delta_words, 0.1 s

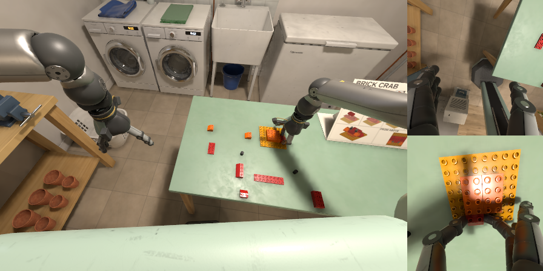R 400 680 442, -1 100 1, 15 -1 99, 25, tips 0 -22 143, 23 87 141, 0 21 146, -23 79 145. L -258 467 284, 0 100 0, 100 0 4, 126, tips 0 76 145, 23 -74 147, 0 -74 147, -23 -74 147. Base. Camera 1527, 0 83 56, 100 0 0

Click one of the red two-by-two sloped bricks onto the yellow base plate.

R down 3 tipaway 0 close 15t500524490i500502498m500464481r500500500 L right 0 B500500500
